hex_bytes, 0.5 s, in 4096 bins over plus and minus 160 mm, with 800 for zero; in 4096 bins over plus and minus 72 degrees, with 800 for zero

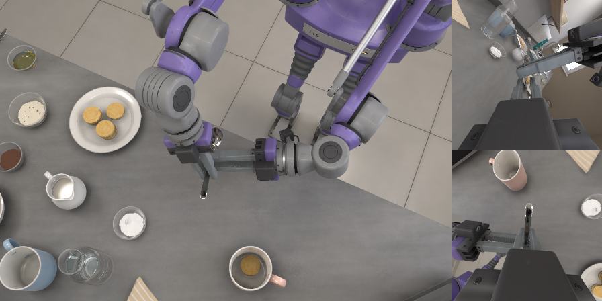R -49 803 238, 23 94 -27, -97 24 3, 9. L -46 814 265, -98 22 4, -17 -86 49, 14. Camera 951, -2 94 34, 100 2 0

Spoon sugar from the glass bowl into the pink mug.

8078038037F28047FD8688008007FF800800800FFF
